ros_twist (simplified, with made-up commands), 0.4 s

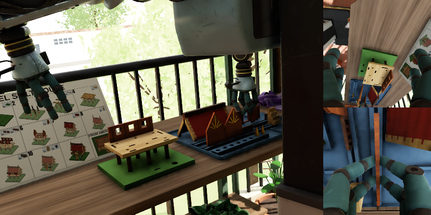R 360 -455 80, 1 -1 -100, 98 -19 1, 0, tips 18 -8 130, 19 9 131, -19 9 130, -19 -7 130. L 424 276 258, 2 -21 -98, 100 7 0, 112, tips 19 66 131, 19 -66 131, -19 -66 131, -19 66 131. Base. Camera -298 556 398, 73 -65 -23, -68 -73 -11

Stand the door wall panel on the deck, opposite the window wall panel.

right_twist: {linear: {x: 0.028, y: 0.185, z: 0.150}, angular: {x: 0.00, y: 0.00, z: 0.00}}
right_gripper: {position: 0.000}
right_thumb: {thumb_x: 0.000, thumb_y: 0.000, thumb_z: 0.000}
right_index: {index_x: 0.000, index_y: 0.000, index_z: 0.000}
right_middle: {middle_x: 0.000, middle_y: 0.000, middle_z: 0.000}
right_ring: {ring_x: 0.000, ring_y: 0.000, ring_z: 0.000}
left_twist: {linear: {x: 0.000, y: 0.000, z: 0.000}, angular: {x: 0.00, y: 0.00, z: 0.00}}
left_gripper: {position: 0.111}
left_thumb: {thumb_x: 0.000, thumb_y: 0.000, thumb_z: 0.000}
left_index: {index_x: 0.000, index_y: 0.000, index_z: 0.000}
left_middle: {middle_x: 0.000, middle_y: 0.000, middle_z: 0.000}
left_ring: {ring_x: 0.000, ring_y: 0.000, ring_z: 0.000}
cmd_vel: {linear: {x: 0.000, y: 0.000}, angular: {z: 0.000}}
